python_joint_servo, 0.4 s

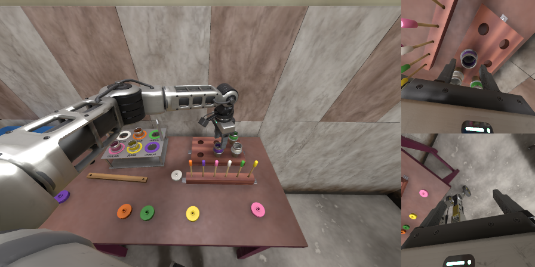R joints 105 101 -93 129 -85 101 -132, 270 -400 1053, 0 0 -100, -34 -94 0, 110. L joints 82 14 -92 68 -95 83 -3, 522 55 932, 0 0 -100, 84 55 -1, 55. Torso joints 462. Base. Camera 120 23 1341, 70 21 -68, 28 -96 0
right.servo_j([1.825, 1.770, -1.615, 2.258, -1.478, 1.757, -2.295])
right.gripper.move(0.110)
left.servo_j([1.435, 0.252, -1.610, 1.193, -1.661, 1.453, -0.046])
left.gripper.move(0.055)
torso.move(0.462)
base.move(0.000, 0.000, 0.000)

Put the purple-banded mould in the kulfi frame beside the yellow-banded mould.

left.servo_j([1.388, 0.242, -1.633, 1.159, -1.695, 1.399, -0.060])
